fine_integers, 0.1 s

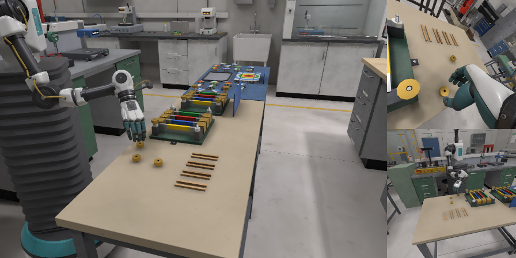R 449 -421 904, 0 0 -100, 24 -97 -1, 42, tips 15 19 124, 21 76 125, 4 76 125, -12 77 121, -27 78 109. Base. Camera 447 -1401 1381, 20 88 -43, 97 -23 -1
44927,-42052,90379,-31141,-3749,10,4208,1463,1868,12438,2131,7554,12544,431,7599,12506,-1223,7655,12119,-2732,7824,10872,0,0,0

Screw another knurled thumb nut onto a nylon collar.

44864,-42070,89313,-31149,-3821,-1,4254,1469,1844,12439,2127,7602,12542,434,7604,12503,-1221,7668,12120,-2725,7830,10869,-2,10,-2
